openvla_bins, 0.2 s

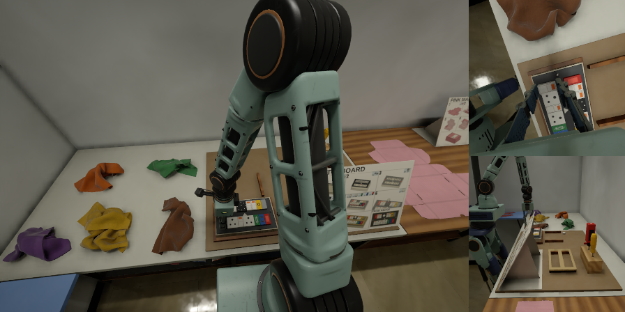R -49 249 692, -8 69 72, -10 -72 68, 43. Base. Camera 780, 0 -69 -73

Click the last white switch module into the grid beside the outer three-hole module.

129 131 130 128 127 127 64 128 128 128
